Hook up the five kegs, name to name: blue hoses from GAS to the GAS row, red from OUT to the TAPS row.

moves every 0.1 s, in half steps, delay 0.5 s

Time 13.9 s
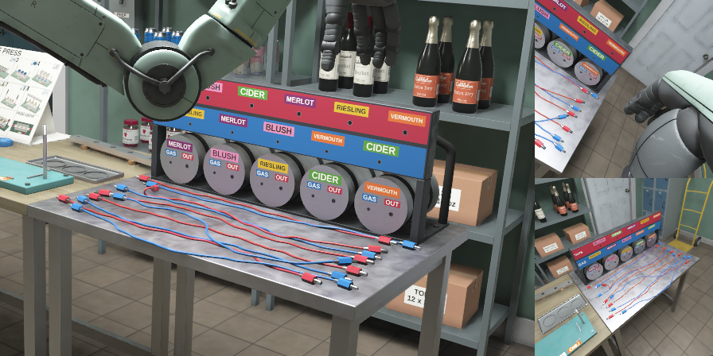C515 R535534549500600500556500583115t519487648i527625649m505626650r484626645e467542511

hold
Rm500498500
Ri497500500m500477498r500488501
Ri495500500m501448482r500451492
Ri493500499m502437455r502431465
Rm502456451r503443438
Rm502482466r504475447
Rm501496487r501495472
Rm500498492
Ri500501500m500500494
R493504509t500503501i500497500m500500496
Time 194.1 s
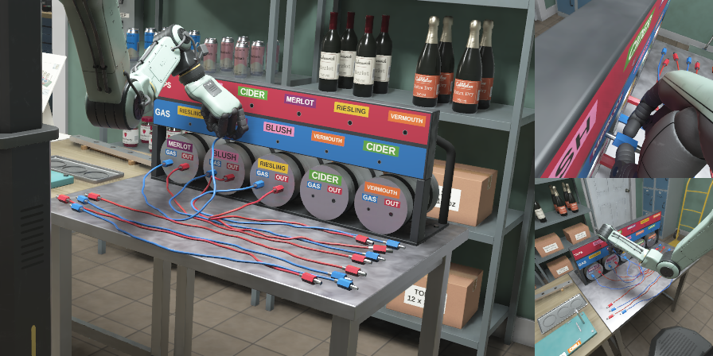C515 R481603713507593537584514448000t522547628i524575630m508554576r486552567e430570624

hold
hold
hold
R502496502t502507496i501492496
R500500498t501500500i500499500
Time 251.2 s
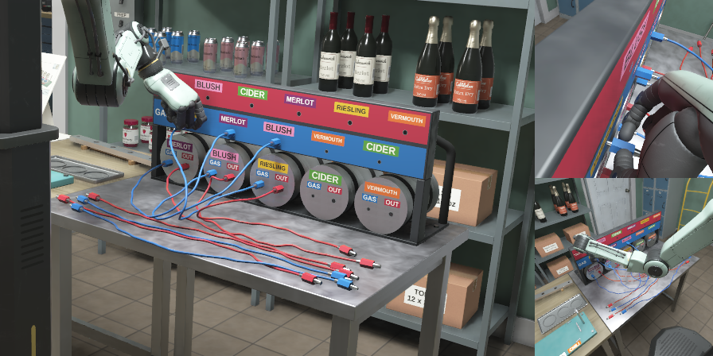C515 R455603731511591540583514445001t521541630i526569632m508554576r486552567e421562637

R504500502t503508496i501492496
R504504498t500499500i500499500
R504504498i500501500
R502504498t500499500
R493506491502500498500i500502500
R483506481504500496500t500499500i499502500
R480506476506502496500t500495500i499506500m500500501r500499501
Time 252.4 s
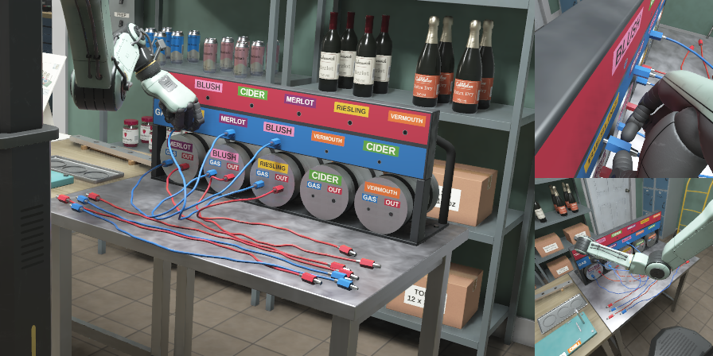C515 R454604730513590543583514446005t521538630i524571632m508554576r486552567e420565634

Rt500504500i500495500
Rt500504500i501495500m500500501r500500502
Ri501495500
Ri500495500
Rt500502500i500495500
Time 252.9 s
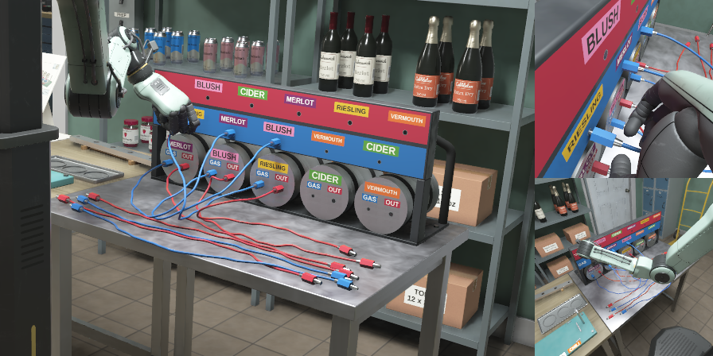C515 R451604727514588545583514446012t522534629i523579630m508552587r487549576e418567630

Rt500502500
Rt500503500
Rt500504500i500499500
Rt500500499
Rt501502498i501496498m500500499r500500499
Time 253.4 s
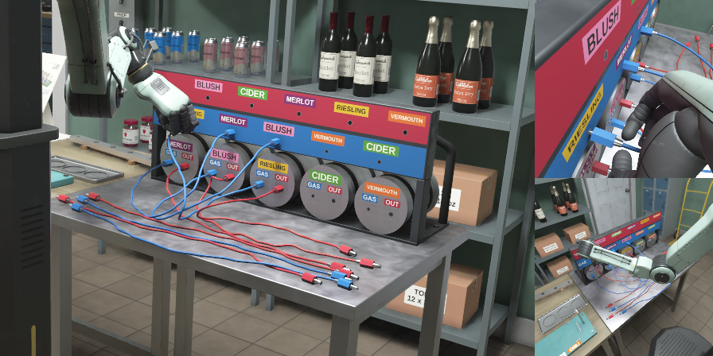C515 R451604727514588545583514446004t522539629i524572631m508552589r487549580e418567631

Rt500505497i501494497m500500496r500500496
R500500502t501507497i502492496
R504498506t500504499i501495498m500500496r500500496
R507496513t499500502i499503502m500500503r500500503
R511496519t500500502i499504502m500500503
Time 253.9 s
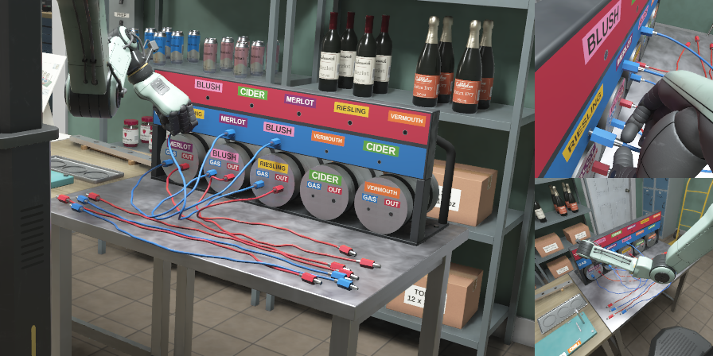C515 R451604727514588545583514446000t522542629i524569631m508552589r487549580e418567631

R512496521t501500502i499504501
R514494525m500500502r500500501
R518494529
R521494536
R521498536t501500499i500499501
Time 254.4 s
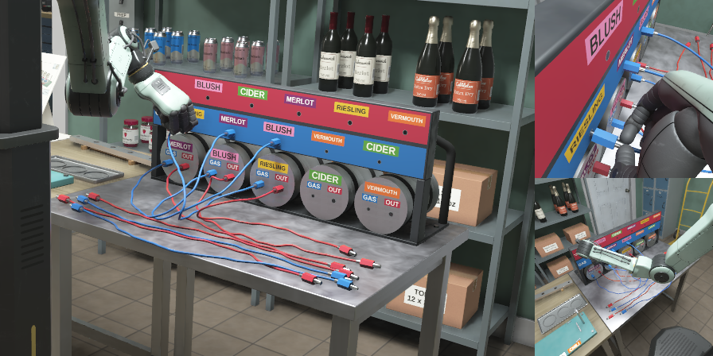C515 R451604728514588545583514446000t521545627i525566630m508552586r487549576e418566631

R523494540t500502499i499501502
R529492544t500504498i500498500m500500499r500500499
R530494547t500505498i500497500m500500496r500500496
Rt500503499i500497500m500500497r500500497
R527492536t500501500i500498500m500500501r500500501
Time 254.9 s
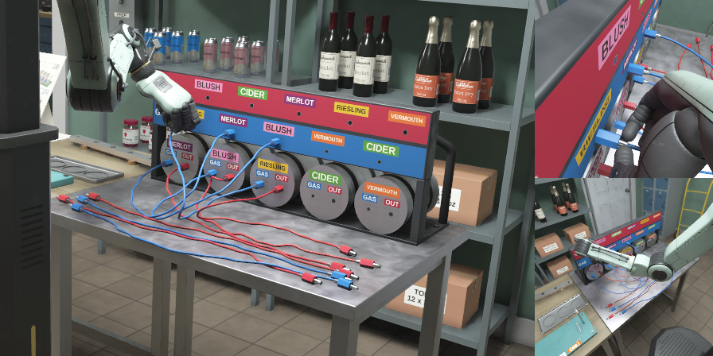C515 R452603729514589544582514445000t522544629i524570629m508552590r487549580e419565634

R524494528t500499500i500499500r500500503
R517494519t500498500i500501500
R511494509m500500501
R504494502t500498500
R500496496t500497500i499504501
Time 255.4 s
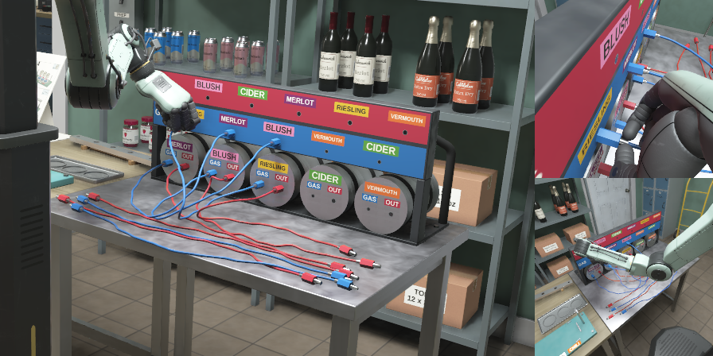C515 R452603730515589544582514444000t522546628i524572629m508552587r487549577e419564635

R500498496t501492500i499508501
R496500496t500492500i499506501
hold
Rt500498500i500499501
hold
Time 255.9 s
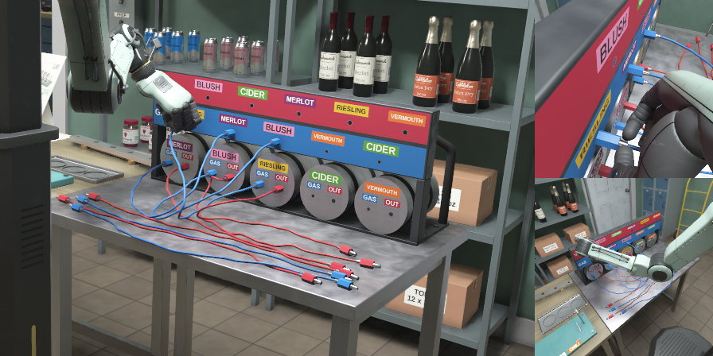C515 R453603729515588545582514445000t522544629i524572628m508552589r487549579e419566633

hold
R504502500
hold
hold
hold
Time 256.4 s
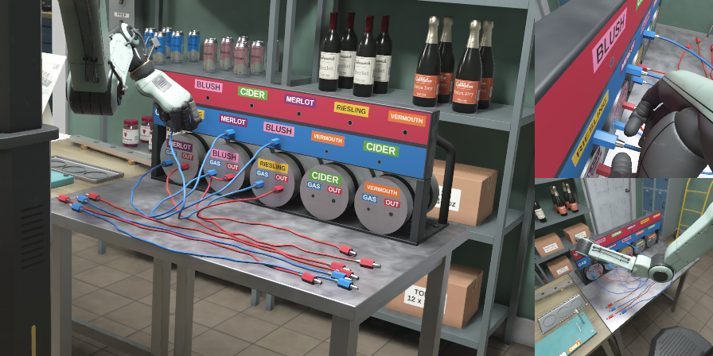C515 R452602728514588545583514446011t522535629i523579630m508552589r487549579e419566632

R497484492t500499500i500501500
R493470481
R487464467504500500500
R480464452508502501500
R487476431514506503500
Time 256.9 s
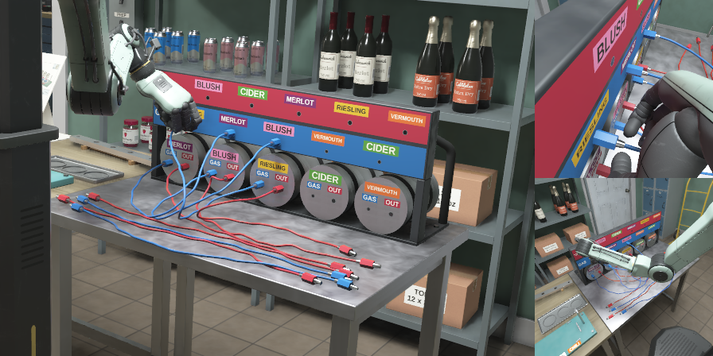C515 R452603728514588545583514446010t522535629i523578631m508552589r487549579e419566632

R507492416516508505500
R542510421510512505500
R571520435502516506500
R583526442496516506500
R583528444496518506500
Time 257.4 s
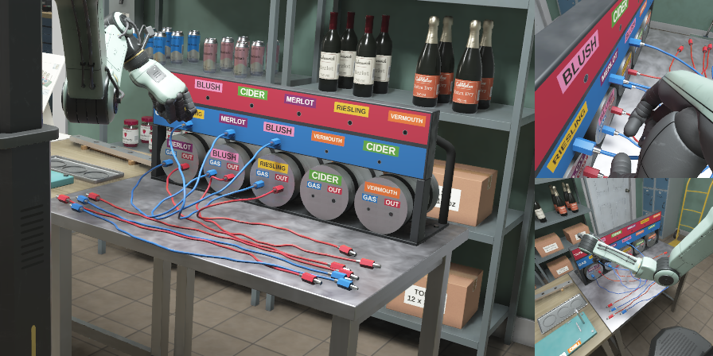C515 R449594720514586549582517446012t522534629i523579631m508552589r487549579e418569627

R579526440496520504500
R577524436496520504500
R575526436498520504500
R575526436498522504500
R573526434498524504500
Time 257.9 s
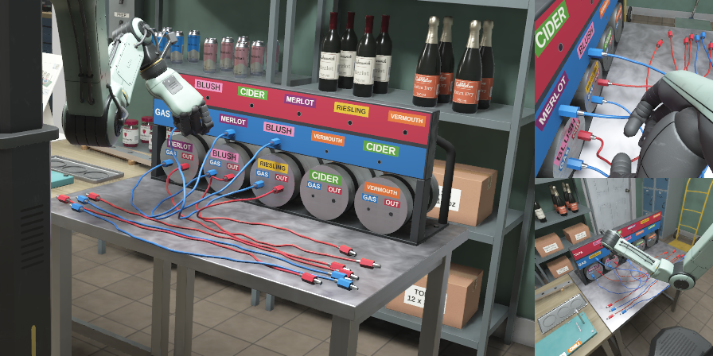C515 R467599699516585551572525435012t522534629i523579631m508552589r487549579e424577608

R569526433498526504500
R568526429498526502500
R566526427498528502500
R564526425498530502500
R560526425498532502500
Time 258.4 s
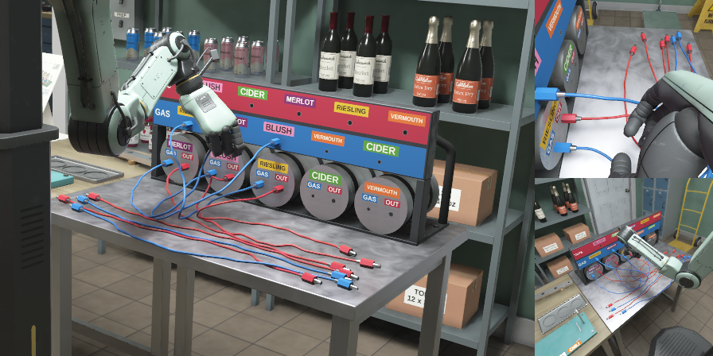C515 R486606683521587545558526423012t522534629i523579631m508552589r487549579e428579602

R560526425498532502500
R562526425498532502500
R566524427496532502500
R568522431494532504500
R573520434494532506500
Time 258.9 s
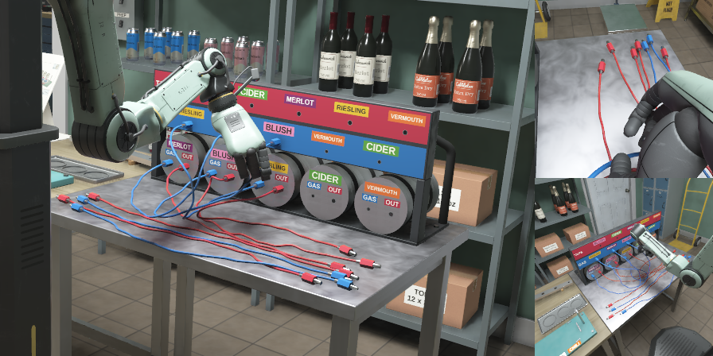C515 R505613662529588538535527410012t522534629i523579631m508552589r487549579e431580597

R577518436494532506500
R579516440492530505500
R581514442491530507500
R583510446491530509500
R580510452491528509500
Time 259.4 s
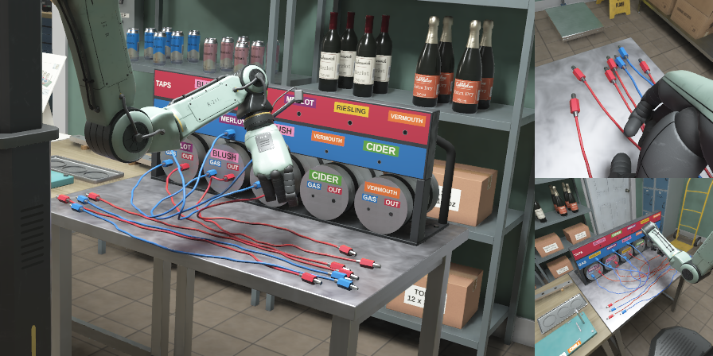C515 R523620641535590525505525403012t522534629i523579631m508552589r487549579e438579596

R565518463491522507500
R548528472492518505500
R538532477492516503500
R525534484492512501500
R513536491492508499500
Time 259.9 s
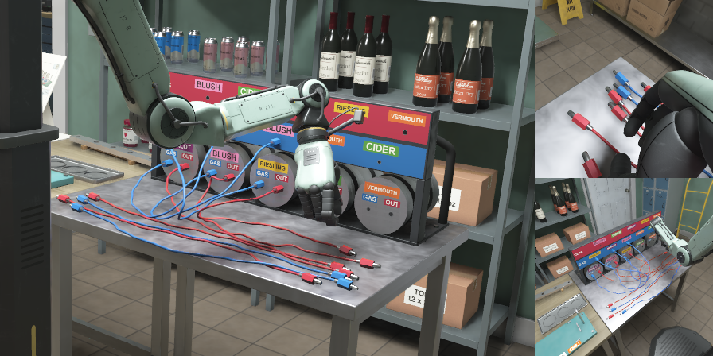C515 R546625624533594508475517405012t522534629i523579631m508552589r487549579e456572602

R504524494
R500508498498500500500
hold
hold
hold
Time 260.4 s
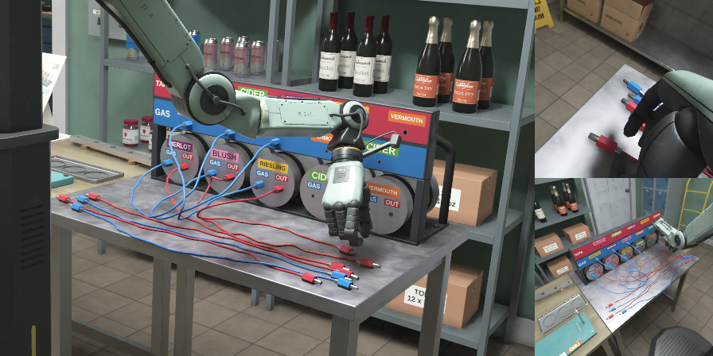C515 R557634617529596496460508409012t522534629i523579631m508552589r487549579e474561607

hold
R500500502
hold
R500498502
hold
hold
